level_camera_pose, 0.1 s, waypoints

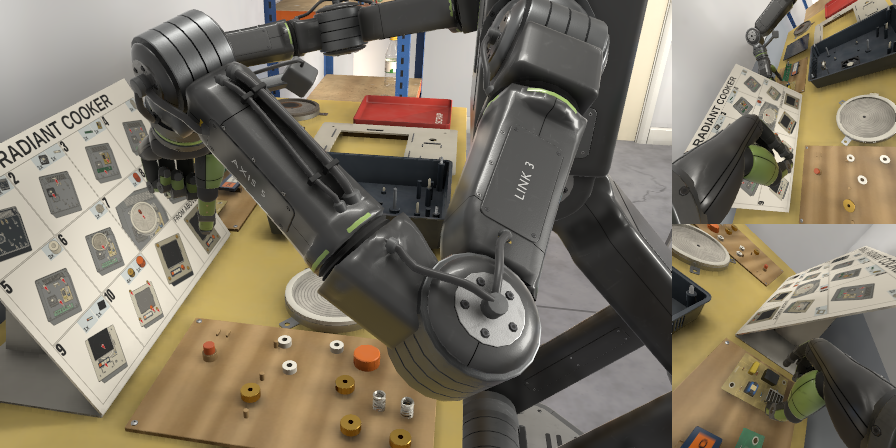R -278 450 986, -1 100 0, -19 0 -98, 41, tips 15 8 125, 15 85 126, 6 44 74, -10 40 66, -22 39 60. L -143 309 587, 0 100 1, 36 1 -93, 0, tips 14 -39 123, 19 -49 125, 6 -44 68, -10 -41 61, -21 -40 55. Base. Camera 506, 0 47 88, 100 0 0
R431612497499600500481500402041t500500500i500500500m500500500r500500500l500500500 L464577397500600501536501407000t500500500i500500500m500500500r500500500l500500500 B500500500

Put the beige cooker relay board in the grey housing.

R430617497499600500481500402041l501500500 L464577397501600501537501407000t501496500i499499499m500500501r500500501 B499500500
